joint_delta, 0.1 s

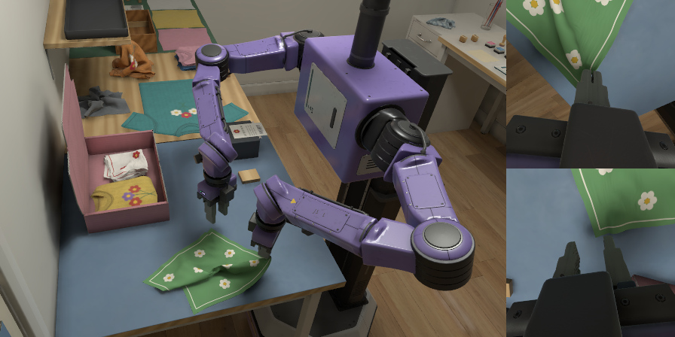R joints 86 8 80 91 -66 -95 -6, 423 66 67, 0 0 -100, 87 49 0, 33. L joints 103 75 61 136 -71 -84 43, 344 225 79, -3 -11 -99, -66 -75 10, 1. Torso joints 730. Base. Camera 631 825 896, -28 -71 -64, -95 31 7

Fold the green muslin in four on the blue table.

R482500494497465521473500 L500500500500501500500499 B500500500
